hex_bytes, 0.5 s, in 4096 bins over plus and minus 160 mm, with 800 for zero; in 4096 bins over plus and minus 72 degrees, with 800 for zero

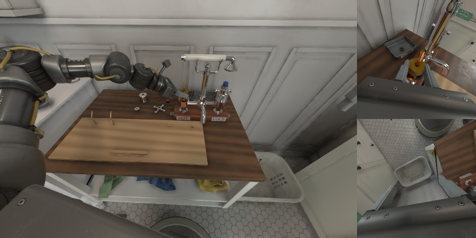R 462 186 225, 0 100 1, -96 0 28, 110. L 24 324 506, 79 54 30, 36 0 -93, 36. Base. Head 16 44. Camera 459, 0 70 72, 100 0 0

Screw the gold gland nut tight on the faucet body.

8008008008008008000007F27E580938580AACBD148018007FE800800
